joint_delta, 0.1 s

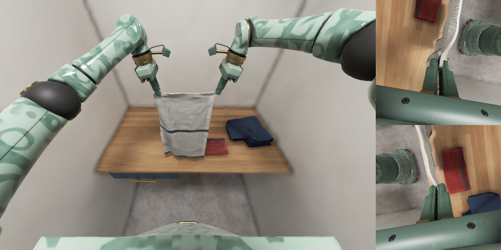R joints 113 16 -124 55 -69 89 90, 571 -132 1336, 0 27 -96, 100 1 0, 2. L joints 86 16 -61 54 127 -129 -7, 569 126 1333, -1 -22 -98, -100 0 1, 5. Torso joints 577. Base. Head 0 46. Camera 92 -2 1617, 70 0 -71, 0 -100 0

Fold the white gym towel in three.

R497495499490500505496498 L501497501491499499493499 B497500498
